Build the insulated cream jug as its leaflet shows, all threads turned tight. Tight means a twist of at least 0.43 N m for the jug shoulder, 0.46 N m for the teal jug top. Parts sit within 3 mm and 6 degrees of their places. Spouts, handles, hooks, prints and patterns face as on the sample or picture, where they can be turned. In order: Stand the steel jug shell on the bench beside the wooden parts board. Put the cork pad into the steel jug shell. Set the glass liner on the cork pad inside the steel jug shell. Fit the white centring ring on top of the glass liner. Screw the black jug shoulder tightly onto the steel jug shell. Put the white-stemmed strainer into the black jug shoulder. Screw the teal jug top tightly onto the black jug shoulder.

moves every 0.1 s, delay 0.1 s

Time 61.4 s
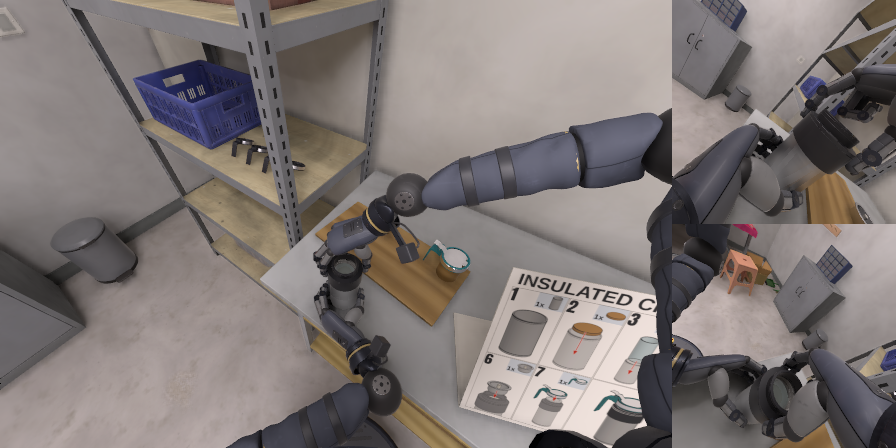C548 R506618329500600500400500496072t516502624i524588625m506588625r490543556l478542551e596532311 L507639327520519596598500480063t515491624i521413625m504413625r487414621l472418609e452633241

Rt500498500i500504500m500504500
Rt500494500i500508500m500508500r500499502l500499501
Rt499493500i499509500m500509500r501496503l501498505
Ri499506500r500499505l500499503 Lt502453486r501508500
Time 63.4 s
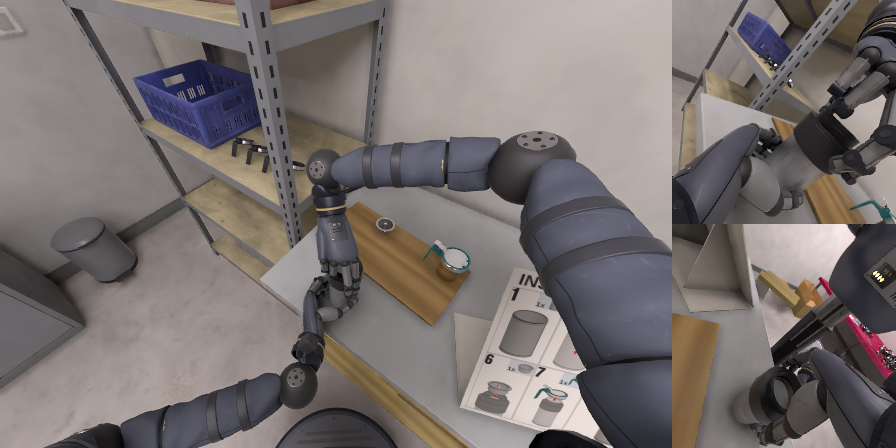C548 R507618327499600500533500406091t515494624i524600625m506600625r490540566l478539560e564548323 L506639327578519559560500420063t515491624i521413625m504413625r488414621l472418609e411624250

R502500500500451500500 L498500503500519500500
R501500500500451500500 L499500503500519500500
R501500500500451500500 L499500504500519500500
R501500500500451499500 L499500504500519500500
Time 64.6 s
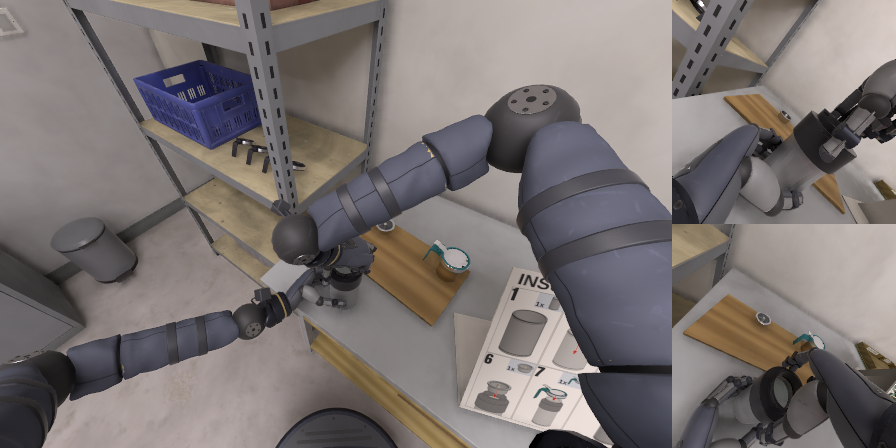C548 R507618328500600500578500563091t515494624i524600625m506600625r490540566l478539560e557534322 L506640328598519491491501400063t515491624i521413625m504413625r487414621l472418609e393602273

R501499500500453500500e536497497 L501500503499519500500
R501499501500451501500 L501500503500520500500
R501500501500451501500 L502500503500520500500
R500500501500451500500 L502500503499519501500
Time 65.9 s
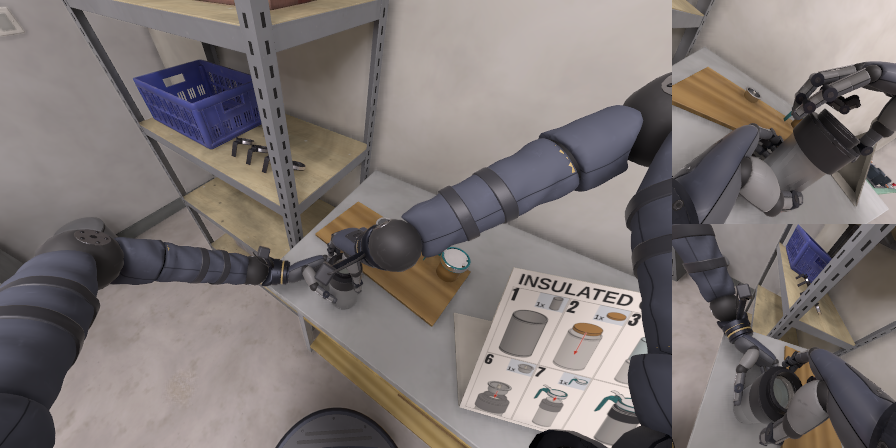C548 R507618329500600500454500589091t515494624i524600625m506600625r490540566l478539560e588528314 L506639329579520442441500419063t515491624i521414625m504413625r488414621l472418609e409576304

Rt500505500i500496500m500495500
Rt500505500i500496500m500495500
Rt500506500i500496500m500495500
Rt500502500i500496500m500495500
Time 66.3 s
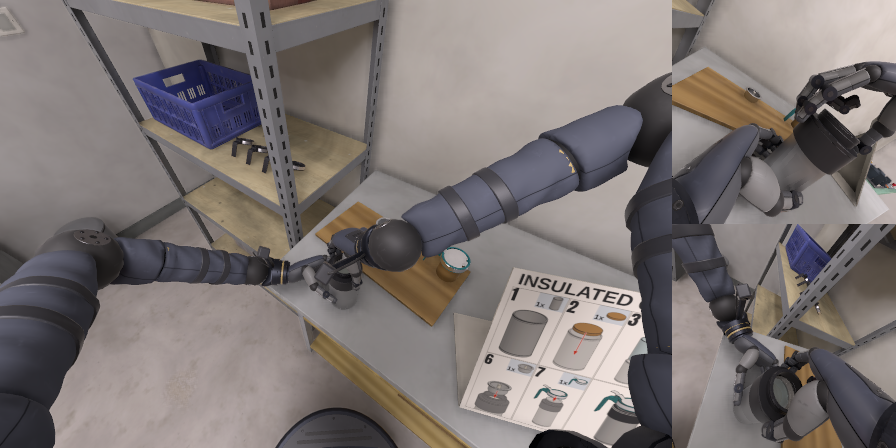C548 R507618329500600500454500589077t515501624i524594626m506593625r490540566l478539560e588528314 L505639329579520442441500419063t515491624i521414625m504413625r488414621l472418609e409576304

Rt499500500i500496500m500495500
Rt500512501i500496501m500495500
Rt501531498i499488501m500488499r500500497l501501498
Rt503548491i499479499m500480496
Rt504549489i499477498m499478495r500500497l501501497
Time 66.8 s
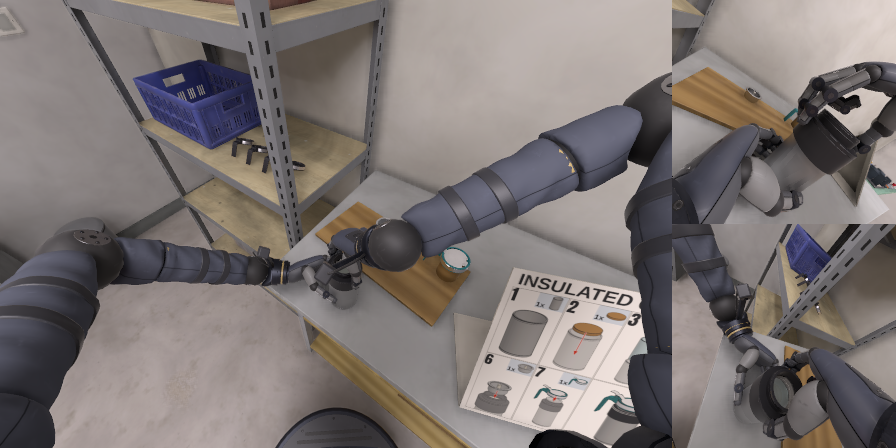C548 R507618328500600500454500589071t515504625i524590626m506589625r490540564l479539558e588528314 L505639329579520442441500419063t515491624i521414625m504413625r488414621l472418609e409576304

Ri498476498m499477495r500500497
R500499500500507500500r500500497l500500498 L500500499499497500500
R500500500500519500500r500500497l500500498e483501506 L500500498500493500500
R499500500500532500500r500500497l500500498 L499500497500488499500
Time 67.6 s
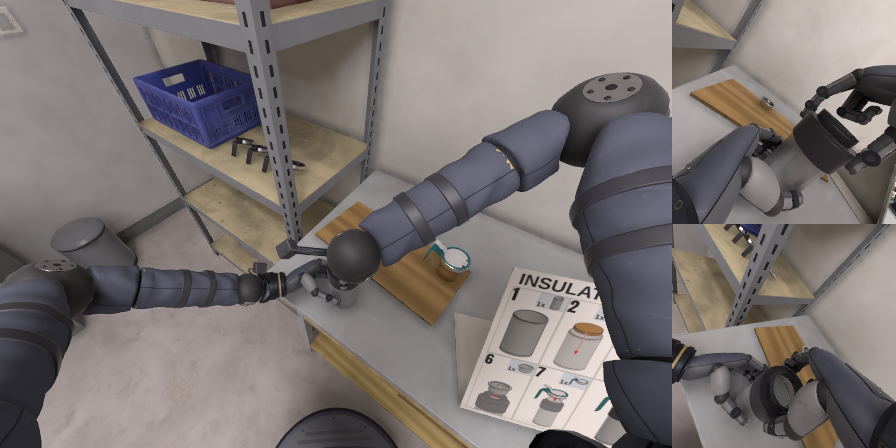C548 R507618328500600499521501598070t515505625i523590626m505589625r490541558l479540553e574531319 L506639329592519465464500407063t515491624i521413625m504413625r487414622l472418609e400582295

R501500499500549499500t503547489r499501499l500501498 L501500495500481500500
R500500499500547499500 L500500495500482500500e492543448
R499500500500545499500 L499500496500483500500e500543446
R500500500500542500500r500502499e481505501 L499500497500484499500e507541446
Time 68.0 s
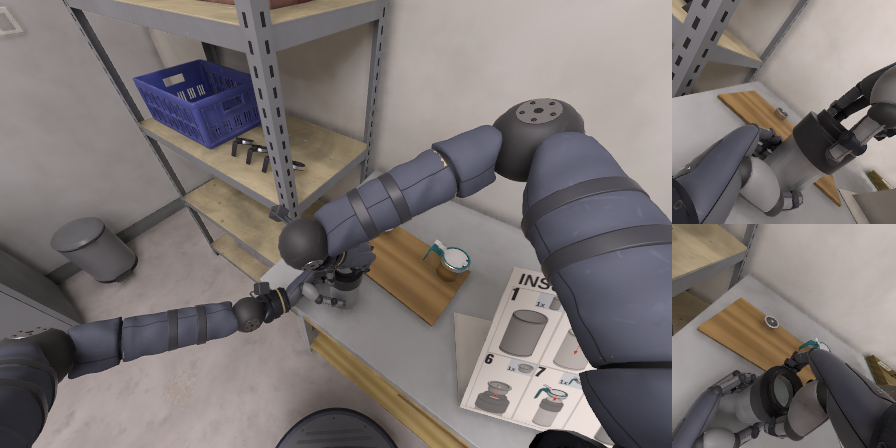C548 R507618328500600500579500562070t514505625i523590626m505589625r490542556l478542551e561539322 L506639328598519490490500401063t515491624i521413625m504413625r487414622l472418609e393599276

R501500499500538500500e483496499 L499500497500485499500
R500500500500535500500 L499500497500486500500e507519473
R500500500500537500500 L499500497500485500500
R501500500500543500500 L500500498500483500500
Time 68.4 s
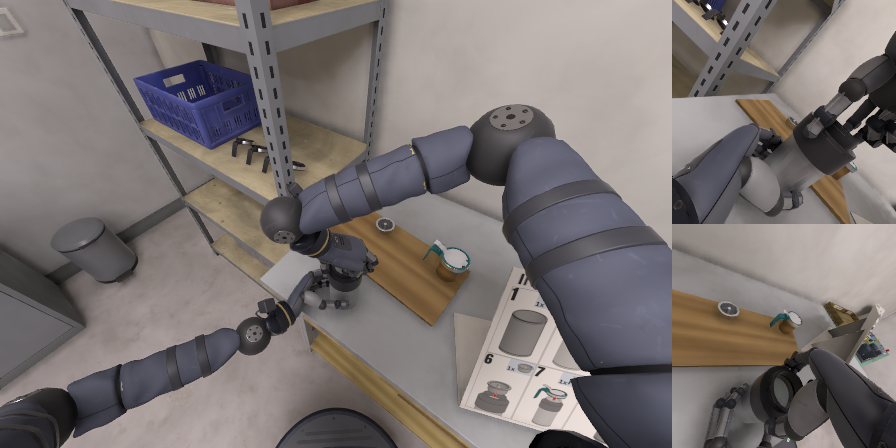C548 R507618328500600500599500511070t514505625i523590626m505589625r490543556l478542551e554540323 L506639328598519511511500401063t515491624i521414625m504413625r487414622l472418609e396612259

R501500500500548500500 L501500498500482500500
R501500500499549500500 L501500497500482500500
R500500500499549500500 L501500496500482500500
R500500500500549500500e517507500 L501500497500481500500t503452486m500515498r500507500
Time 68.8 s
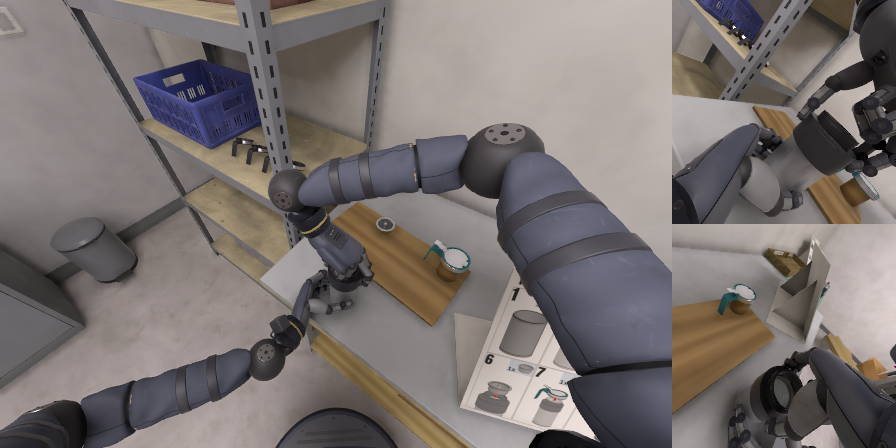C548 R507619328500600500584500445070t514505625i523590626m505589625r490543556l478542551e555546323 L506639327592519535536500407063t515491624i521414625m504413625r488414622l472418609e400616256

R501500500500549500500t505547489 L502500498500481500500
R501500500500549500500 L502500498500481500500
R501500500500549501500 L502501498500481500500
R501500500500550501500 L503501498500481500500
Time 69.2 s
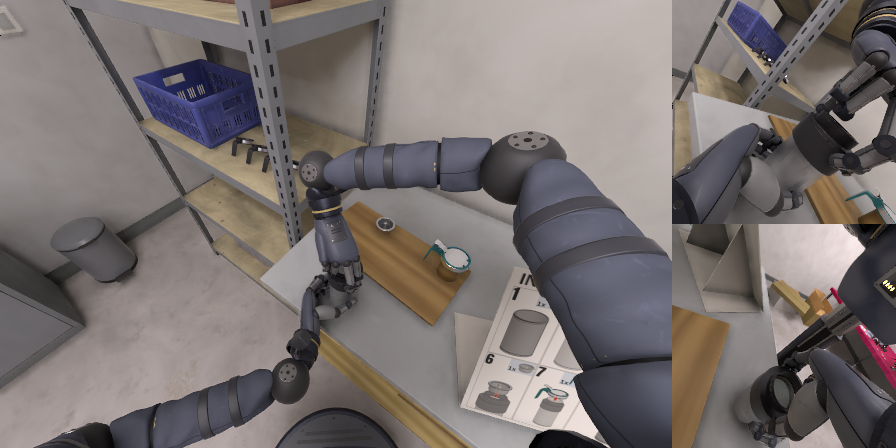C548 R507618328501600501527500404070t514505625i523590626m505589625r490543556l478542551e563549323 L506639327578519559560500420063t515491624i521414625m504413625r487414622l472418609e409623249

R501500500500550501500 L503500498500481500500
R500500500500549501500 L503500499500482500500
R500500501500544501500 L503501499500483499500e532508493
R500500501500536501500e532500491 L503501499501486499500
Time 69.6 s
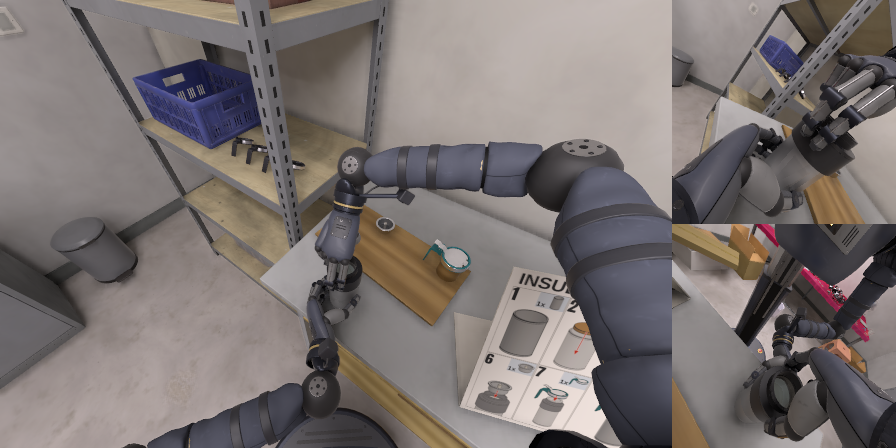C548 R506618328500600500458501409070t514505625i523590626m505589625r490543556l478542551e579550321 L506639327560520578579500439063t515491624i521414625m504413625r487414622l472418609e423630244

R500500500500524501500 L502500500500491500500
R500499499500511501500 L501500500
hold
hold
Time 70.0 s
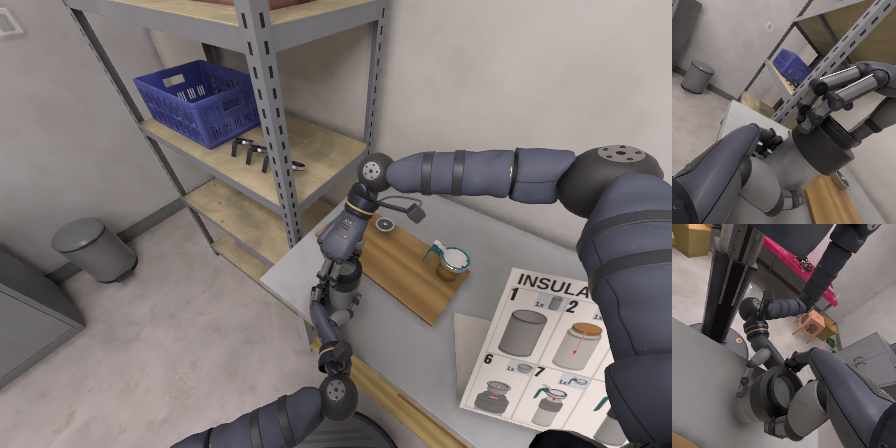C548 R506619328500600500434500425070t514505625i523590626m505589625r490543556l478542551e588550318 L506639326551520584585500448063t515491624i521414625m504413625r487414622l472418609e431631242

R500500500500509500500 L501500500501498499500
R500500500500520500500 L501500500501495499500
R500500500500530500500 L502500500500492500500
R501500500500535500500 L503500500500490500500
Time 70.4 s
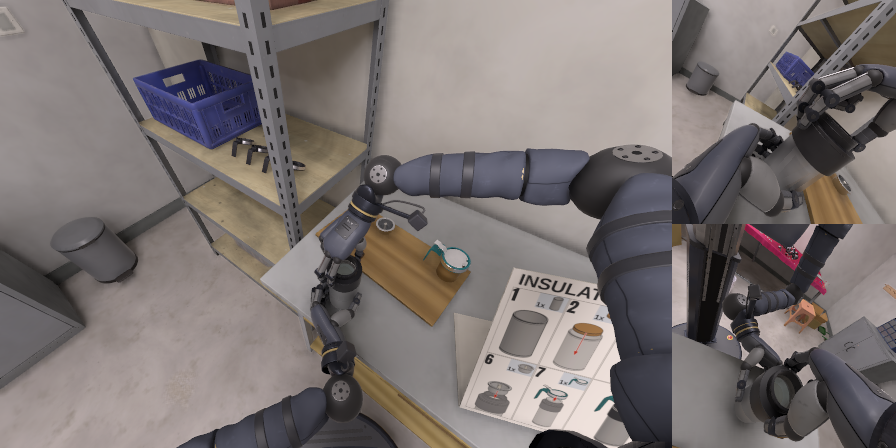C548 R506619328500600500420500439070t515505625i523590626m505589625r490543556l478542551e592549316 L506639326547519586588500452063t515491624i521414625m504413625r487414622l472418609e433632242

R501500500500532500500 L503500499500491500500
R500500500500525501500 L502500499500493500500
R499499500500514501500 L501500500
hold
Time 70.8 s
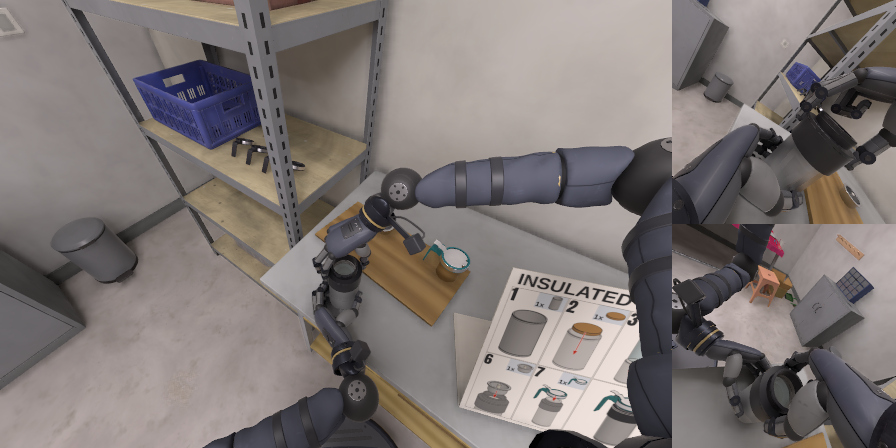C548 R507619328500600500403500477069t515505625i523590626m505589625r490543556l478542551e599544312 L506639326537519591593500463063t515491624i521413625m504413625r487414622l472418609e441633240

hold
hold
R500500500500511500500 L501500500500496499500
R500500501500521500500 L502500500500492499500
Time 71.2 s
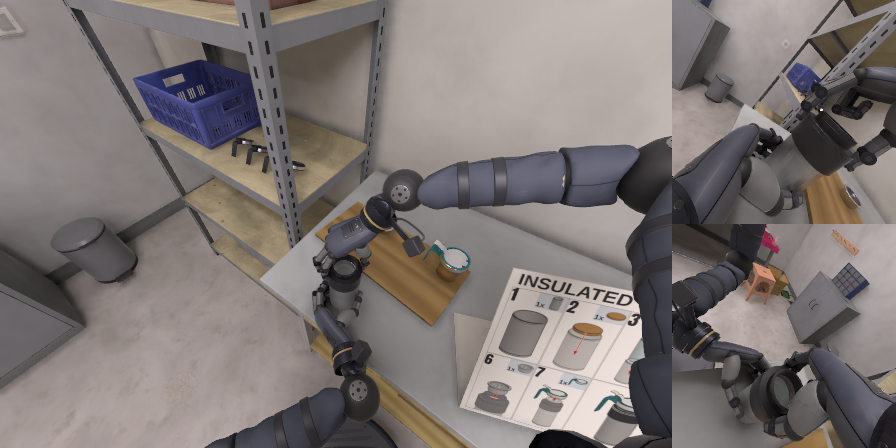C548 R507619328500600500402500480070t515505625i523590626m505589625r490543556l478542551e599543312 L506639326536519591593500463063t515491624i521413625m504413625r487414622l472418609e442633240

R500500500500520500500 L502500500500492500500
R500500500500515500500 L502500499500494500500
R497500498500513500500e489472500 L501500499500495500500
R496500497499512500500t506547489i498476498m501477496e466447501 L501500500500495500500
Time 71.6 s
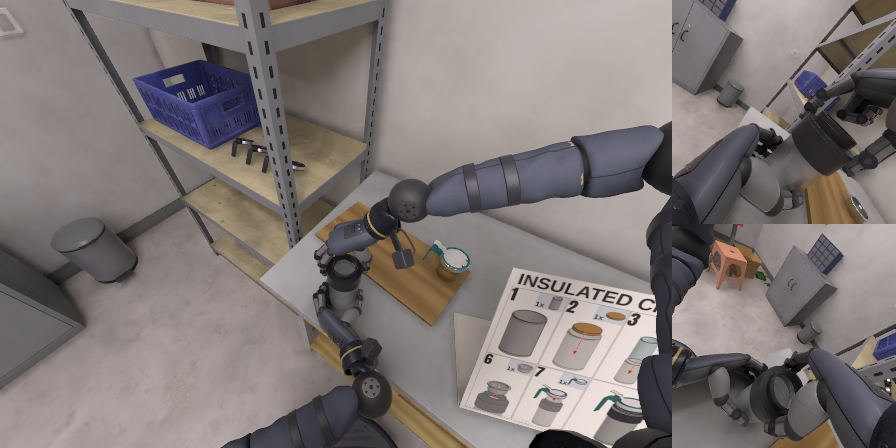C548 R507619328500600500400500507070t514505625i524590626m506589625r490543556l478542551e599535311 L506639327526519595596500473063t515491624i521413625m504413625r487413622l472418609e448633240

R500500500500509500500e460444499 L501501500500496500500
R502500502501505500500 L501501500
hold
Rt509548489
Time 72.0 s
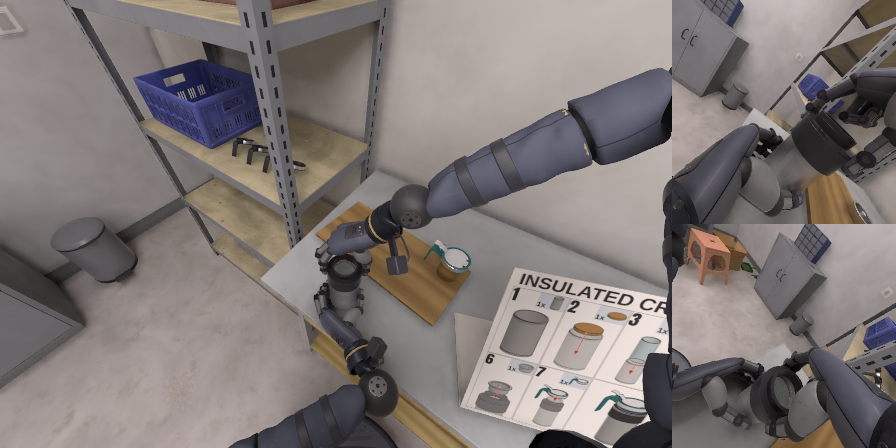C548 R507619328500600500401500517070t512505624i524589626m507589625r490543556l478542551e589518311 L507639327523519596597500477063t515491624i521413625m504412626r487413622l472418609e451633240

R501499501500501500500
R499499501499505500500 L500500500500498500500
R499499502499506500500t509548489i497477498m499477496 L500500500500497500500
R499499502500504500500
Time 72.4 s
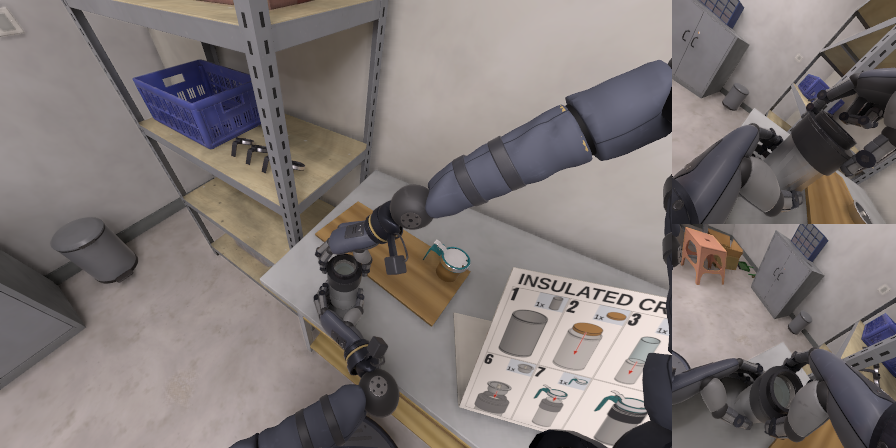C548 R507619328500600499402500521070t513505624i524589626m507589625r490543556l478542551e586516310 L507639326522519596598500478063t515491624i521413625m504412626r487413622l472418609e451633240

L500500500500498500500
hold
R500499501500501500500
Rt508547490i497478498m499479496
Rt504523499i498490500m499490499
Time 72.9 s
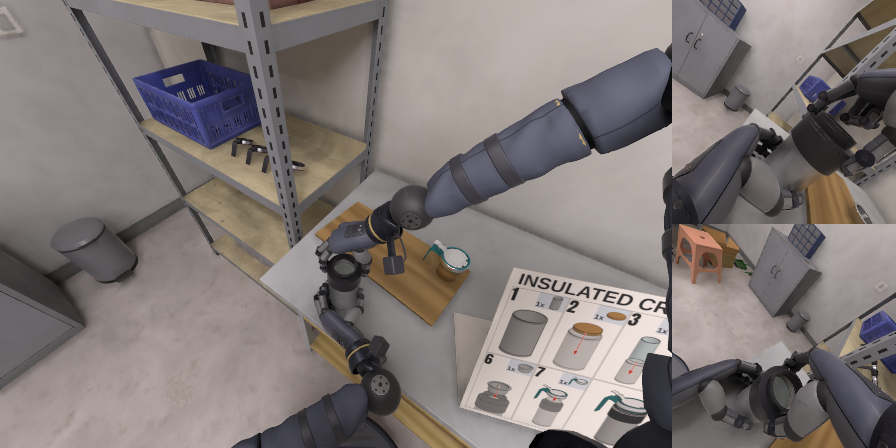C548 R507619329500600499403500522070t515504624i524589626m507589625r490543556l478542551e583513310 L507639327520519596598500479063t515491624i521413625m504412626r487413622l472418609e452633240

Rt499500500i501500500m500500501
Rt500498500i500501500m500502500
Rt500498500i500503500m500503500
Rt501498499i499504500m500504499
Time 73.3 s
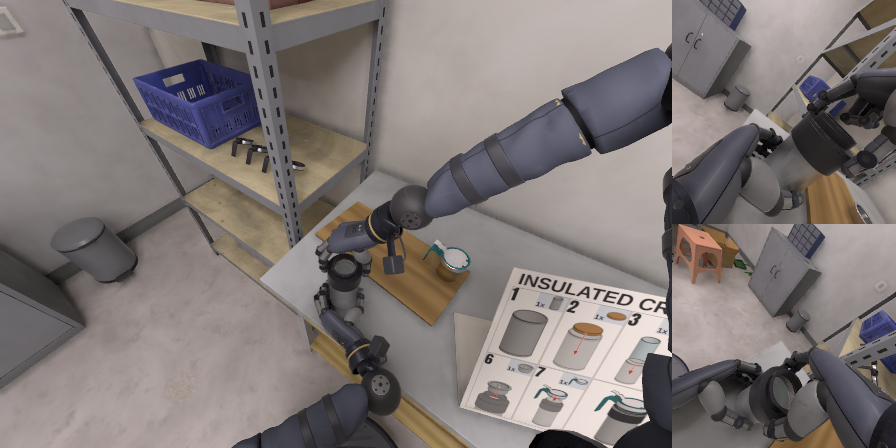C548 R507619329500600499403500523074t514501624i524591626m507590626r490543556l478542551e583513310 L507639327520519596598500479063t515491624i521413625m504412625r487413622l472418609e452633240

Rt501491499i500509500m500508500r500498502l500499502
Rt500490500i500510500m500509500r500499504l500499503
Rt500494500i500505500m500505500r500498507l501498506
Rt500500501i500499500l500500504
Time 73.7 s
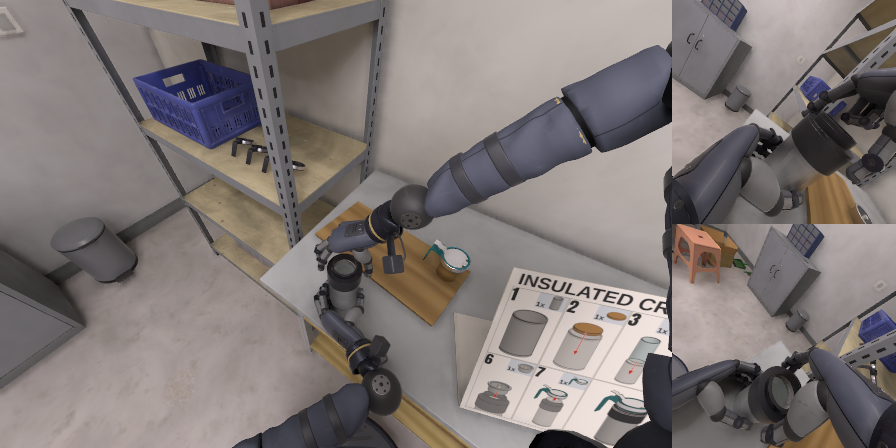C548 R507619329500600499403500523087t515496624i524598626m507596625r490542557l478541552e582512310 L507639327520519596598500480063t515491624i521413625m504412625r487413622l472418609e453633240

Rr500500504l500500502
R498500499500493500500t500502500r500500502l500500502e521522503 L500500500500502500500
R498500499500482500500r500500502 L499500500500505500500
R501500501500472500500 L499500500500507500500
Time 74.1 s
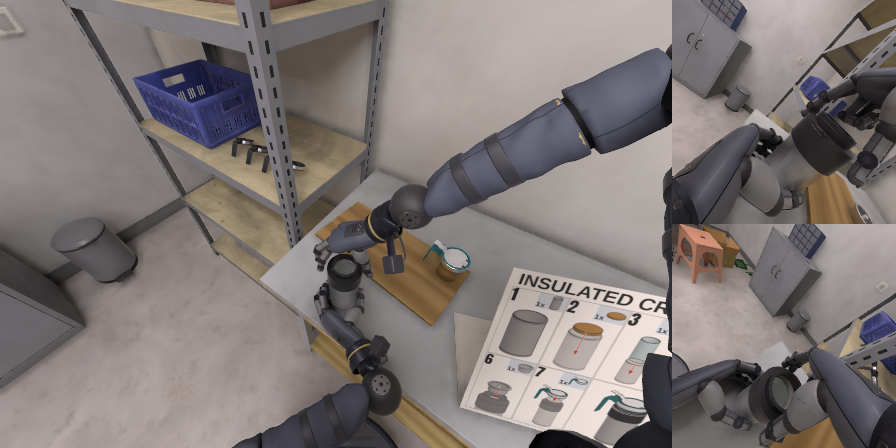C548 R506619329500600499402500519091t515493625i524599626m507599625r490541564l478540557e586516311 L507639327521519596598500479063t515491624i521413625m504412625r487413622l472418609e452633240

R503500502500465500500r500500502l501500501 L499501501500510500500
R501500500500459500500r500499501 L498500501500511499500
R498500499500454500500l500500501 L496500500500512499500e472498505
R497500499500452500500l500499501 L496500500501513499500
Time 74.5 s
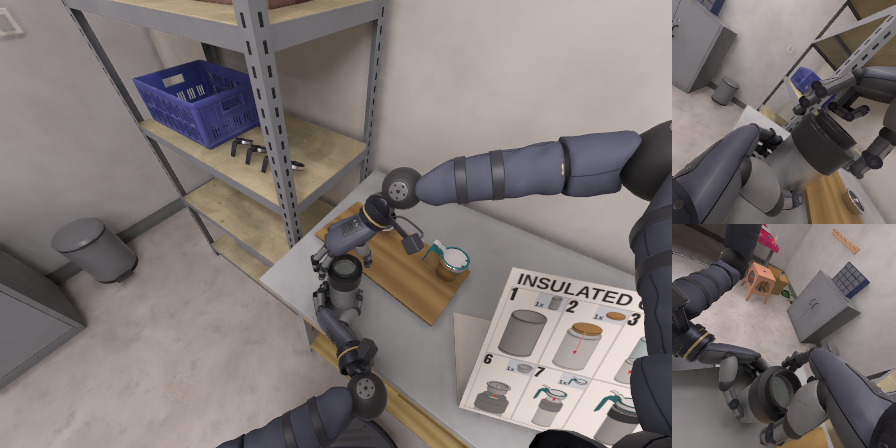C548 R506619329501600500404500471090t515494624i524599626m507599625r490541566l479540558e596541313 L506639327533520592594500466063t515491624i521413625m504412625r487413622l472418609e443633240

R498500499500451500500 L496501502501514500500
R500500499500450500500 L497500502500514500500
R500500499500450500500 L498500501500513500500
R500500499500451499500 L498500501500513500500
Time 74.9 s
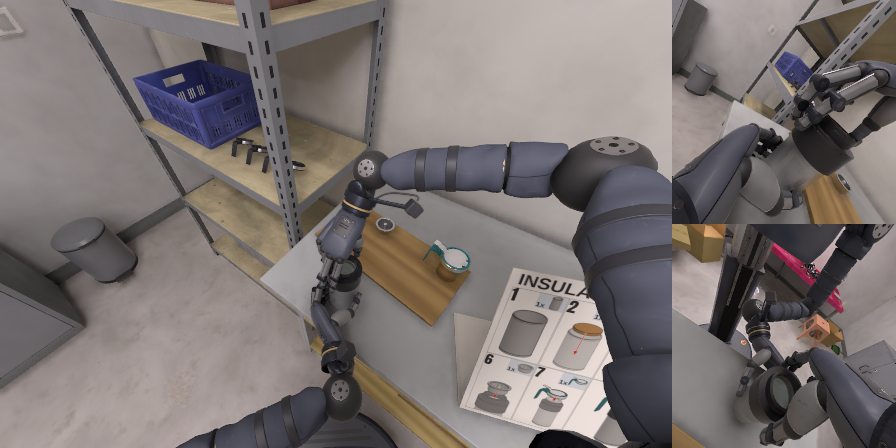C548 R506619328500600500447500415090t515494624i524599626m507599625r490540566l478539559e583549319 L506639327551519584585500448063t515491624i521413625m504412625r487413622l472418609e431632242

R500501499500451499500 L498500501500513500500
R501501499501451499500e459493506 L497500502500514499500
R501500499501451499500 L498500502500514499500
R501499499501451499500e468487501 L498500502500513500500
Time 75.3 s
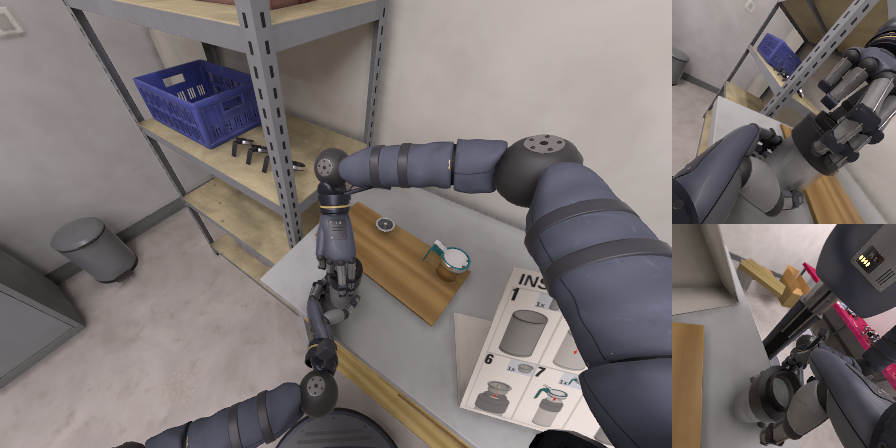C548 R506619328500600500517500401090t515494624i524599626m507599625r490540566l478539559e566549323 L506639327566519572574500432063t515491624i521413625m504412625r487413622l472418609e421629245

R501500499500451499500 L499500501500513500500
R501500500500451500500 L498500502500513500500
R501500500500451500500 L499500502500514500500
R501500500501451500500 L499500502500514500500
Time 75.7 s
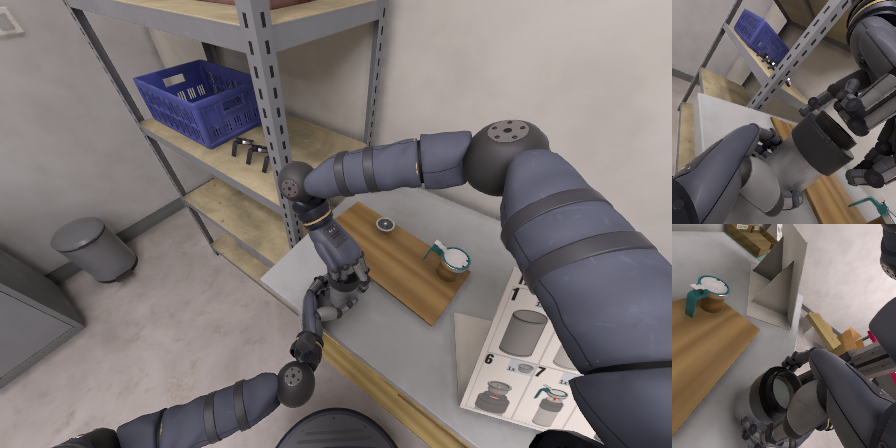C548 R507619328500600500578500438090t515494624i524599626m507599625r490540566l478539559e555544323 L506639327579519558559500419063t515491624i521413625m504413625r487413622l472418609e411624249

R501500500500451500500 L499500502499513500500
R502500500500451500500e499484498 L498500502500513500500
R502500500500451500500 L499501503500514500500
R501500500500452500500 L499501503500514500500
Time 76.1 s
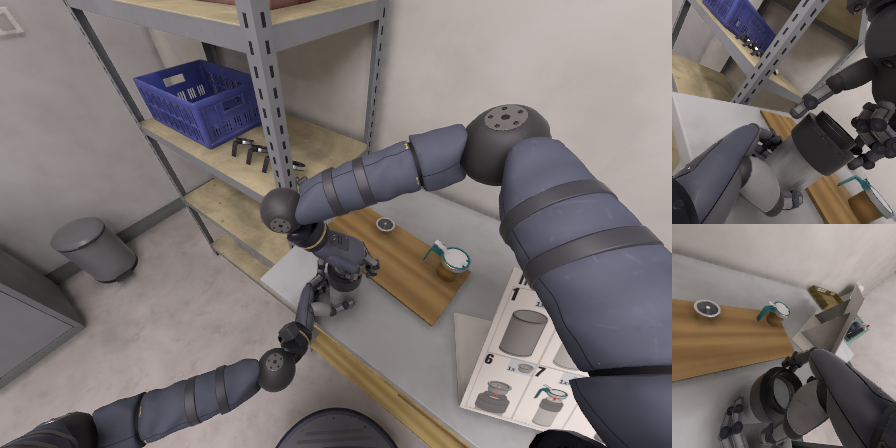C548 R507619328500600501600500506090t515494624i524599626m507599625r490540566l478539559e553539322 L506639327589519541542500409063t515491624i521413625m504412625r487413622l472418609e403619253

R501500501500452500500e514488498 L499500503499513500500
R501500501500454500500 L499500502500512499500e490489510
R501499501500462500500 L500500502500510499500
R500499500500473500500 L500500501500508500500
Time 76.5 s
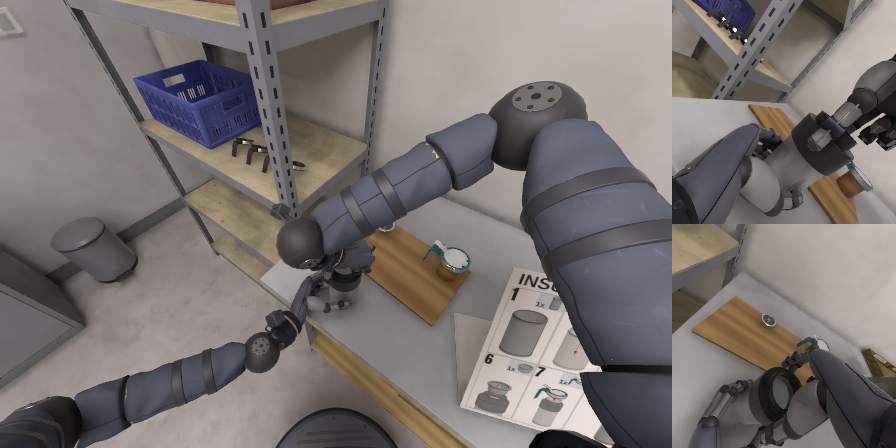C548 R507619328499600500577500564090t515494624i524599626m507599625r490540566l478539559e558533322 L506639328595519525526500403063t515491624i521413625m504412625r487413622l472418609e398614257

R500500500500486500500 L500500501
R500500500
hold
hold
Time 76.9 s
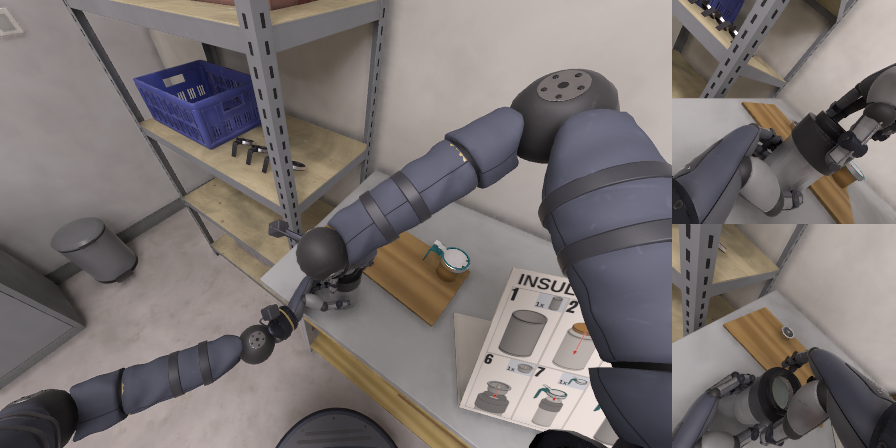C548 R507619328500600500552500586090t515494624i524599626m507599625r490540566l478539559e562531321 L505640328597519517517500401063t515491624i521413625m504413625r487413622l472418609e396612259

Rt500506500i500496500m500495500
hold
Rt500506500i500496500m500495500
Rt500505500i500496500m500495500
Rt500506500i500496500m500495500
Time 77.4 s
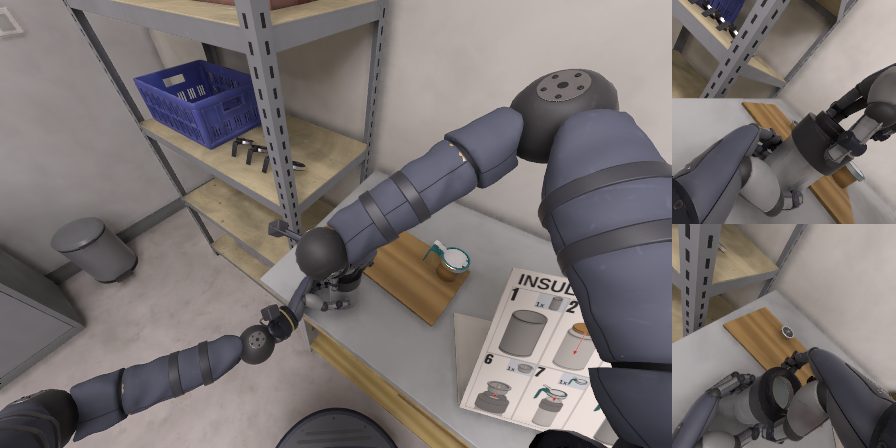C548 R507619328499600500552500585081t515500624i524595626m507595625r490540566l478539559e562531321 L505640328597519517517500401063t515491624i521413625m504413625r487413622l472418609e396612259

Rt500501500i500496500m500495500
Ri500496500m500495500
Ri500496500m499500500
Rt500506501i499500500m500499500
Rt501525499i499492500m500490499r500501498l501501499
Rt502542495i499483500m500481497r500500497l501500497
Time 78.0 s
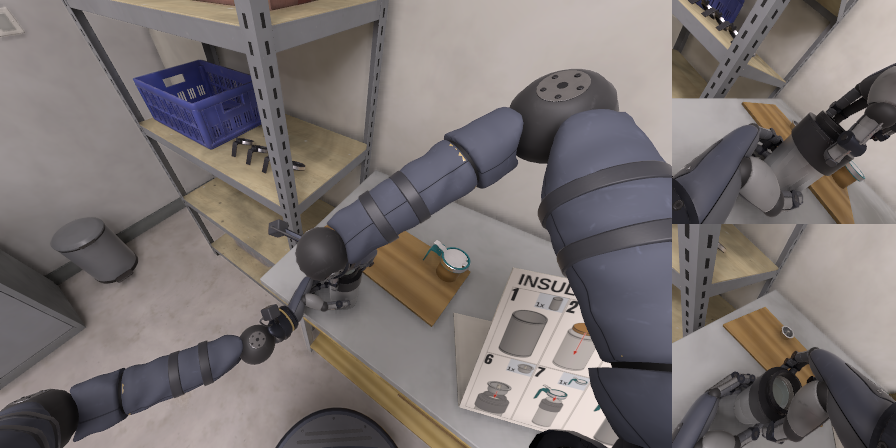C548 R507619328499600500552500585074t515501624i524590626m506590625r490540566l478539559e562531321 L505640328597519517517500401063t515491624i521413625m504412625r487413622l472418609e396612259

Rt503549490i499477499m499477496r500500497l501500497
Rm499477495r500500497l501500497
R500500501t504548489i498476498m499476495r500500497
R499501502500502499500r500500497l500500498
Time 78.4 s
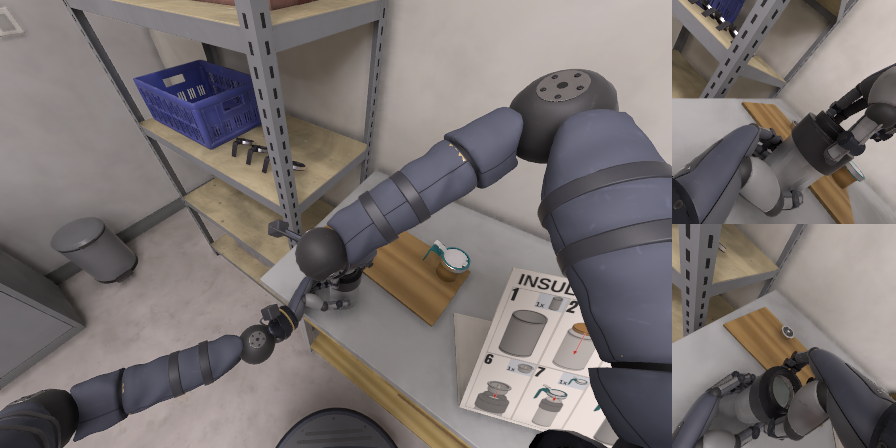C548 R507619328499600500552500585070t515504625i524589626m506589625r490540563l479539557e562531321 L506640328597519517517500401063t515491624i521413625m504412625r487413622l472418609e396612259

R499501502500508499500r500500497l500500498 L500500499500497500500
R500501501500513500500 L500500499500495500500
R501501501500515500500t508548489r500501497l500501498 L500501498499495500500
R501501500500514500500 L500501499499495500500
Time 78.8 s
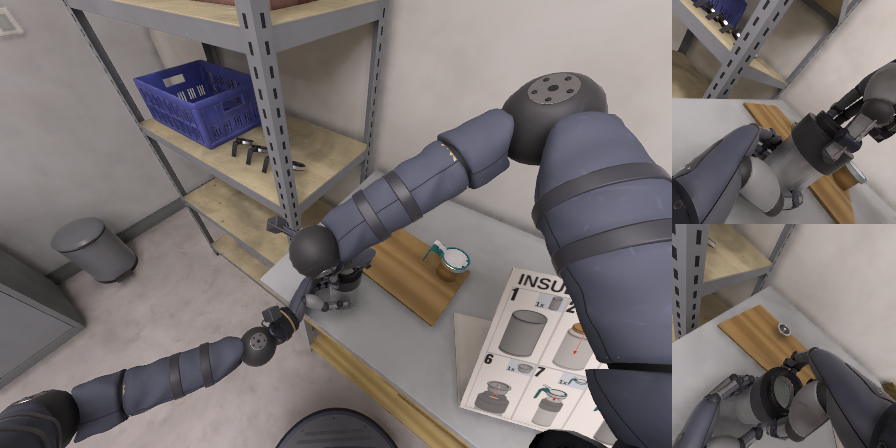C548 R507619328500600500560500580069t510505624i524589626m506589625r490540559l479539554e560532321 L506640328596519520520500402063t515491624i521413625m504412626r487413622l472418609e397613258

Rt512548489l500501498 L499501499500496500500
hold
R500500501500502500500t513548489r499501499l500501499
hold
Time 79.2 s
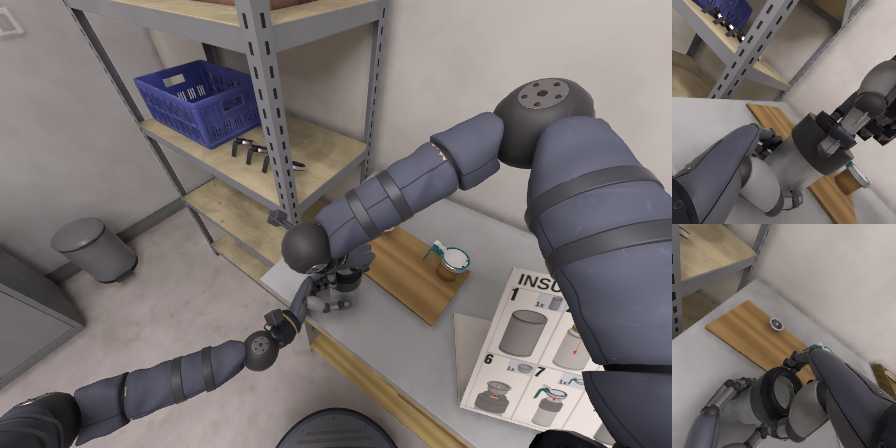C548 R507619328500600500568500573069t510504624i525589626m507589625r490541557l478541551e558533321 L506640327595519523523500403063t515491624i521413625m504412626r487413622l472418609e397613258

R500500501500503500500
R501500501500508500500t514548489i497477498m499475495r500502499 L500501500500496500500
R501501501500512500500 L500501499500494500500
R501501501500514500500t516549489i496477498 L500500499500493500500
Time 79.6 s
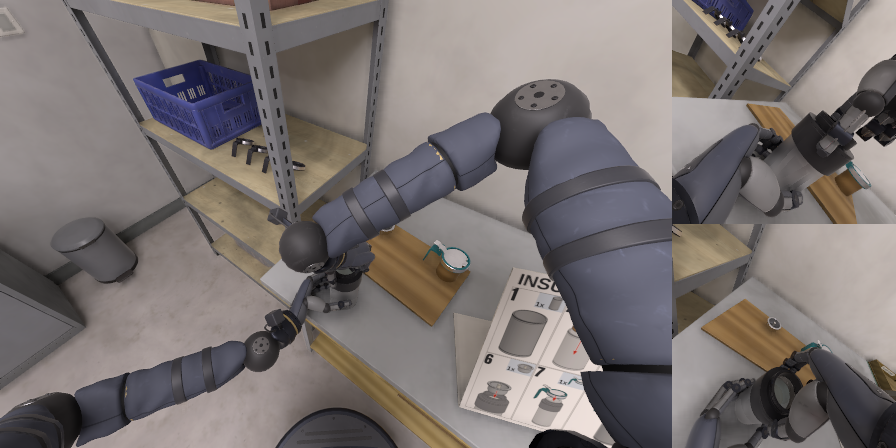C548 R507619328500600500572500569069t508504624i526588626m508589625r490542556l478541551e558533322 L506640327595519524525500403063t515491624i521413625m504412626r487413622l472418609e398613258

R501500500500514500500t519549489 L499501499500493500500
Rt522549489 L499501500
Rt525549489m496474494 Li499528496m500517496r501507499
Rt527550488i494478498
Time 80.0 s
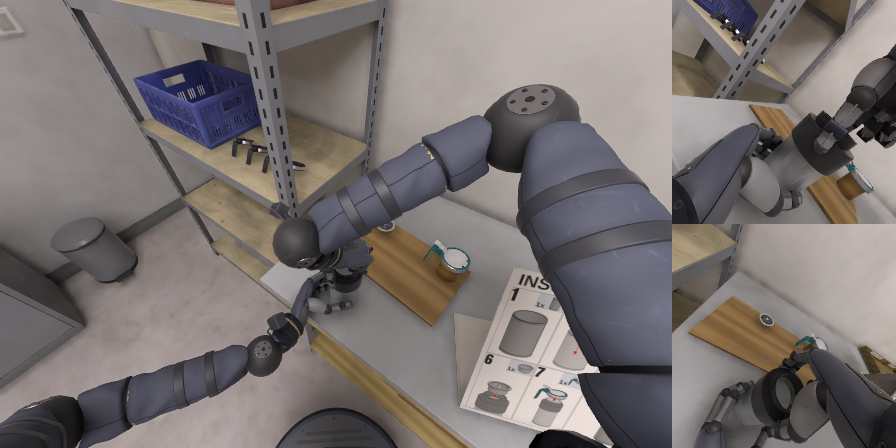C548 R507619328500600501579499561069t504505623i527587626m509590625r490543556l478541551e556535322 L506639327594519527528500404063t514491624i521413625m504412626r487413622l472418609e398614257

hold
Rt517534496i496486499m498483497
Rt503508501i499497500m500496500
Rt499499500i500501500m501501500
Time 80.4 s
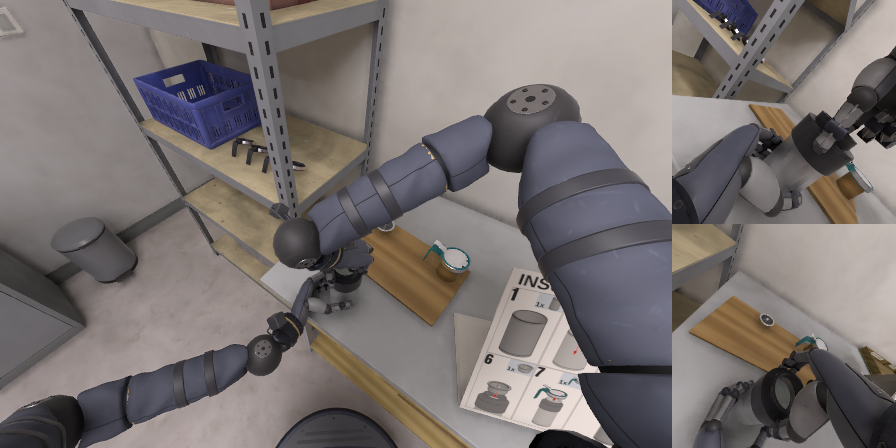C548 R507619328500600501579499562069t505504623i527587626m507589625r490543556l478541551e556535322 L506640327594519527527500404063t514491624i521413626m504412626r488413622l472418609e398614257

Rt500498500i499503500m501503500
Rt501498500i499504500m500504500
Rt502495500i500505500m500506500r500499501l500500501 Lt504453486m500516497r500508500
Rt508488500i499509501m499512500r500498504l500500503
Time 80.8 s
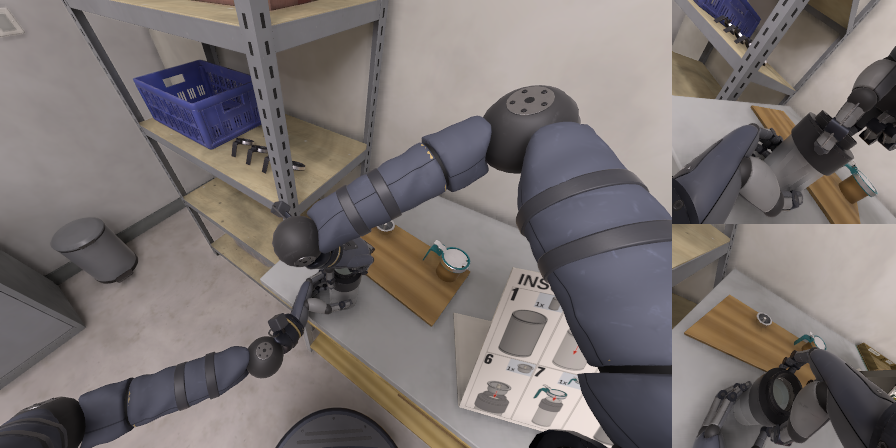C548 R507619328500600501581500559077t504500623i527591626m508593625r490543556l478541551e556535322 L505640327593519530531500405063t515491624i521413626m504412625r488413621l473418609e399615257

Rt509491501i498508500m499508500l500499503
Rt508497501i497504499m499502500r500499507l501498505
Rt504503501i498500499m499498500r500499505l500499503
Rt502503501i499504498r500499504l500500503
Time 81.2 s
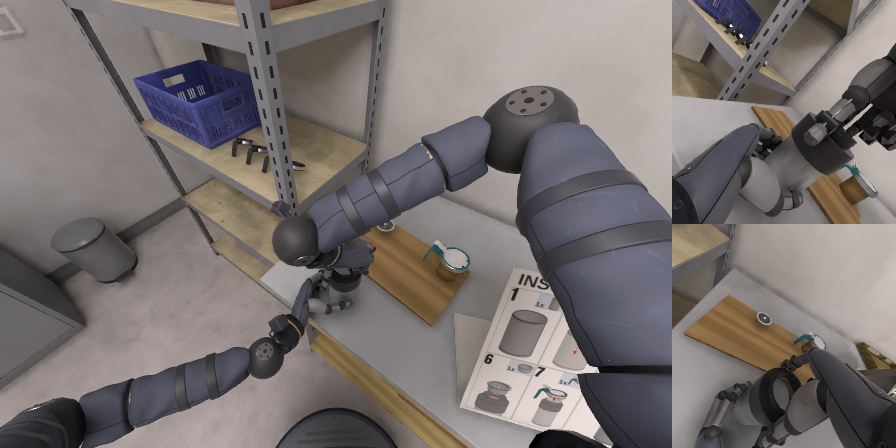C548 R507619328500600500581500558092t513491624i524596627m507600625r490541562l478540556e556535322 L505640327593519531531500405063t515491624i521413626m504412625r488413621l473418609e399615256

Rr500500502l500500502
R500498500t501501500r500500502
R500490500l501500501
R500481501r500500501l501500501
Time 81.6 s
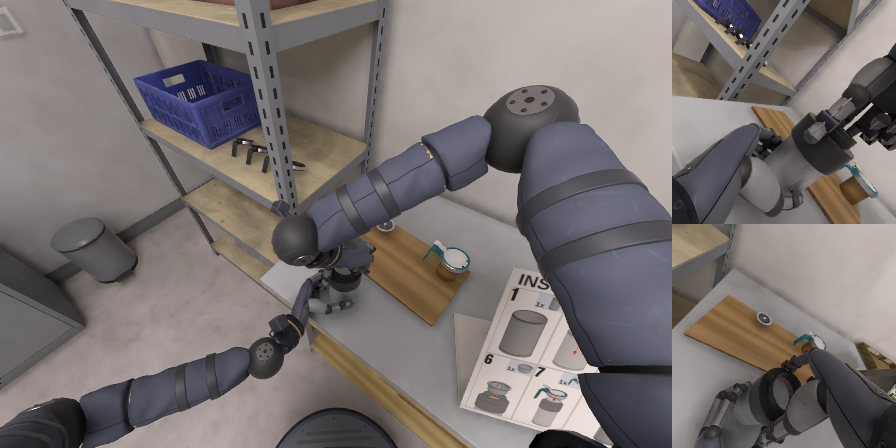C548 R507618328500600500581500558089t514494625i523597627m506600625r490540565l478540558e556535322 L506640327593519531531500405063t515491624i521413626m504412625r488413621l473418609e399615256

R502472503
R504469507
R508475514l500499501
R513487521
